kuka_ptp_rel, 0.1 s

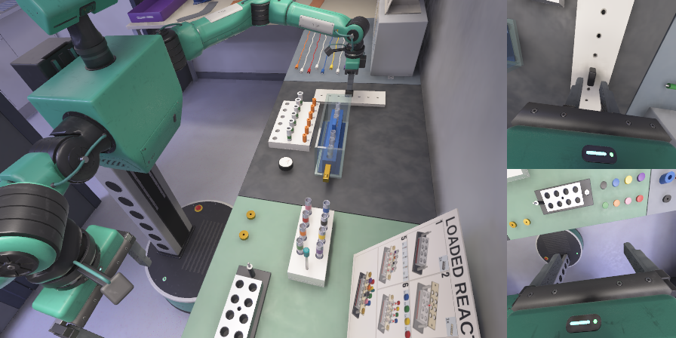R joints 10 95 18 119 -71 112 -147, 382 -479 322, 0 0 -100, 0 -100 0, 110. L joints 91 57 -101 72 -86 81 14, 666 502 75, 0 -1 -100, 0 100 -1, 30. Torso joints 631. Base. Camera 680 -546 748, -30 61 -74, 95 28 -15

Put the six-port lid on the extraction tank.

R: PTP_REL {A1 -0.04, A2 0.06, A3 -0.01, A4 -0.02, A5 0.02, A6 -0.06, A7 -0.02}
